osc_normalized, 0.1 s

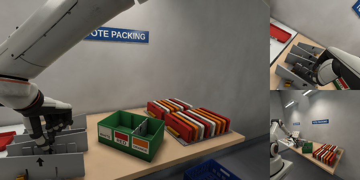R 713 340 107, 7 -4 -100, 83 -55 8, 4, tips 21 48 177, 22 85 178, 8 61 106, -14 57 94, -30 55 85. Base. Camera 220 375 395, 74 -63 -24, -64 -77 2

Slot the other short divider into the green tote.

[0.000, 0.000, -0.027, 0.000, 0.000, 0.000, 0.94, 0.000, 0.000, 0.000, 0.000, 0.000, 0.000, 0.000, 0.000, 0.000, 0.000, 0.000, 0.000, 0.000, 0.000, 0.000, 0.000, 0.000, 0.000]
